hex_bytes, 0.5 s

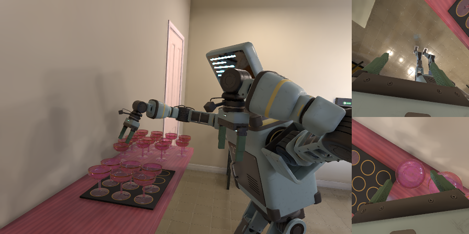R -279 334 1301, -37 90 -24, -54 0 84, 101. L 173 193 683, 0 100 0, -22 0 98, 110. Base. Camera 465, 1 14 99, 100 -6 0

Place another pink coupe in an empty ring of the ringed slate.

8137FB90B80080080014E800800800800800800000800800800
